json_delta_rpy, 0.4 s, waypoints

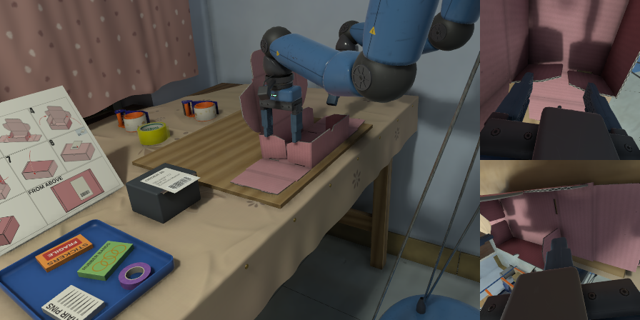R 479 -211 98, -3 59 -81, 11 -80 -59, 0. L 461 71 92, 2 0 -100, -100 -5 -2, 75. Base. Camera -93 785 434, 65 -64 -41, -74 -67 -11

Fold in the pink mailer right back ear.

{"right": {"position": {"x": 68.8, "y": -29.9, "z": -21.8}, "rotation": {"roll": 5.9, "pitch": -0.3, "yaw": 0.1}}, "left": {"position": {"x": -2.8, "y": 1.9, "z": -9.8}, "rotation": {"roll": 0.2, "pitch": 0.7, "yaw": 1.0}, "grip": 0.81}, "base": {"forward": -0.4, "left": 0.4, "turn_left": 0.0}}
